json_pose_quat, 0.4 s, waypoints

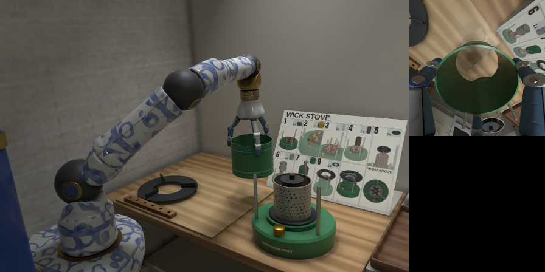R 547 -258 213, 2 1 -100, 10 -99 0, 132, tips 0 -74 147, 64 38 147, -63 37 147. Base. Camera -467 -661 559, 84 48 -27, 48 -88 -7
{"arm": {"position": [0.547, -0.258, 0.213], "rotation": [0.002, -0.999, -0.051, -0.008], "gripper": 0.132, "thumb": [0.000, -0.074, 0.147], "index": [0.064, 0.038, 0.147], "middle": [-0.063, 0.037, 0.147]}, "base": [0.000, 0.000, 0.000]}

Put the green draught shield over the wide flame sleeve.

{"arm": {"position": [0.471, -0.346, 0.302], "rotation": [0.002, -0.999, -0.050, -0.005], "gripper": 0.117, "thumb": [0.000, -0.050, 0.151], "index": [0.033, 0.018, 0.150], "middle": [-0.032, 0.018, 0.150]}}
